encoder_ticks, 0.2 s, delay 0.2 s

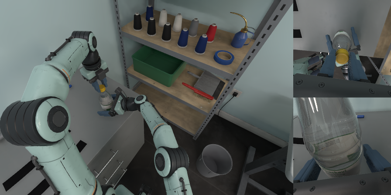R joints -46 84 8 36 49 51 82, 255 481 63, -37 86 -35, 92 39 0, 94. L joints 31 0 1 82 -13 80 -126, 264 463 218, 1 0 -100, 100 -8 0, 30. Torso joints 270. Camera 17 42 723, 49 34 -80, 57 -82 0
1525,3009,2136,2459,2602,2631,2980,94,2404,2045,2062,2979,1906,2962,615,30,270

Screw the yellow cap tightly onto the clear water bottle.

1526,3010,2136,2458,2602,2632,2979,94,2404,2049,2062,2972,1906,2970,614,54,270
